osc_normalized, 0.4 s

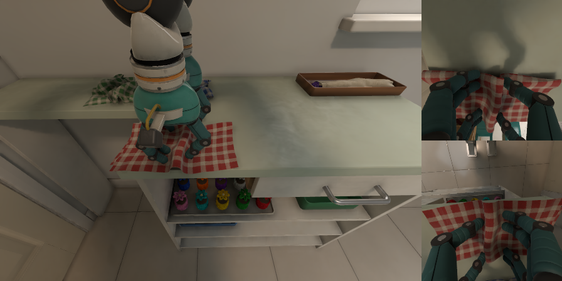R 392 63 816, 6 2 -100, 0 100 2, 30, tips 0 -22 142, 12 26 144, -12 25 144. L 487 65 816, -6 2 -100, 0 -100 -2, 37, tips 0 26 143, 12 -28 145, -12 -28 145. Base. Head 0 44. Camera 190 0 1046, 72 0 -69, 0 -100 0

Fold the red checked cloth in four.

[0.000, 0.000, 0.000, 0.000, 0.000, 0.000, 0.08, 0.000, -0.111, 0.022, 0.000, 0.079, 0.017, 0.000, 0.083, 0.017, 0.000, 0.000, 0.000, 0.000, 0.000, 0.000, 0.55, 0.000, 0.012, 0.018, 0.000, -0.005, 0.007, 0.000, 0.006, 0.008, 0.000, 0.000, 0.000, 0.000, 0.000]
